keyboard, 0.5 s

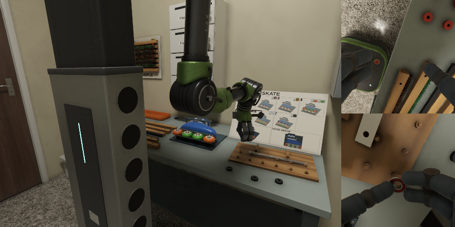R 315 339 755, 1 97 -24, 0 -24 -97, 9, tips 0 -13 128, 12 13 130, -12 13 131. L -423 261 1060, 0 100 0, 36 0 93, 65, tips 0 42 146, 12 -40 147, -12 -41 146. Base. Camera 426, -1 26 97, 100 3 0

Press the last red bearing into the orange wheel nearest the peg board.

R> a94 r15 w87 i10 q25 j3 x9 thumb 0 3 -1 index 0 -2 0 middle 0 -1 0
